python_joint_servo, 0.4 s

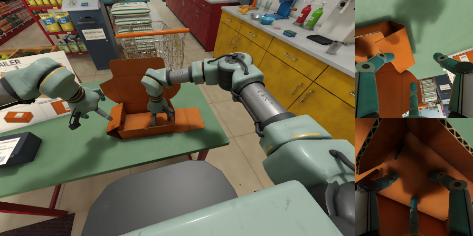R joints 90 14 -106 82 -114 87 135, 533 -36 18, 1 1 -100, 3 100 1, 75, tips 0 -46 147, 40 22 147, -39 23 147. L joints 94 46 -91 117 -139 98 145, 534 201 149, 41 -2 -91, -20 97 -11, 92, tips 0 54 146, 47 -27 146, -47 -27 146. Torso joints 318. Base. Camera 98 -18 548, 62 -16 -77, -25 -97 0
right.servo_j([1.563, 0.242, -1.849, 1.438, -1.991, 1.521, 2.353])
right.gripper.move(0.075)
right.move_thumb(0.000, -0.046, 0.147)
right.move_index(0.040, 0.022, 0.147)
right.move_middle(-0.039, 0.023, 0.147)
left.servo_j([1.642, 0.801, -1.583, 2.036, -2.425, 1.714, 2.531])
left.gripper.move(0.092)
left.move_thumb(0.000, 0.054, 0.146)
left.move_index(0.047, -0.027, 0.146)
left.move_middle(-0.047, -0.027, 0.146)
torso.move(0.318)
base.move(0.000, 0.000, 0.000)

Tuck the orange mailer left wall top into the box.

right.servo_j([1.552, 0.234, -1.861, 1.424, -1.994, 1.520, 2.346])
right.gripper.move(0.074)
right.move_index(0.037, 0.023, 0.148)
right.move_middle(-0.039, 0.025, 0.148)
left.servo_j([1.477, 0.956, -1.476, 1.795, -1.848, 1.277, 1.709])
left.gripper.move(0.093)
torso.move(0.315)
